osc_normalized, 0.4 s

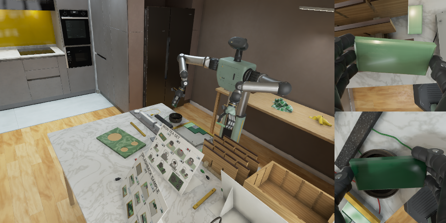R 482 -319 151, 41 -9 -91, -71 -66 -25, 98, tips 0 -59 145, 23 36 146, 0 56 146, -23 56 147. L 517 322 263, 47 10 -88, -18 -96 -20, 98, tips 0 63 145, 23 -53 146, 0 -53 146, -23 -53 147. Base. Camera 1723 1135 1080, -55 -69 -47, -80 59 7

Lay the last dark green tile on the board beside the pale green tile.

[0.034, 0.076, 0.007, -0.011, -0.006, 0.056, -0.31, 0.000, 0.000, 0.000, 0.000, 0.000, 0.000, 0.000, 0.000, 0.000, 0.000, 0.000, 0.000, 0.000, 0.000, 0.000, 0.000, 0.000, 0.000, -0.32, 0.000, 0.000, 0.000, 0.000, 0.000, 0.000, 0.000, 0.000, 0.000, 0.000, 0.000, 0.000, 0.000, 0.000, 0.000]
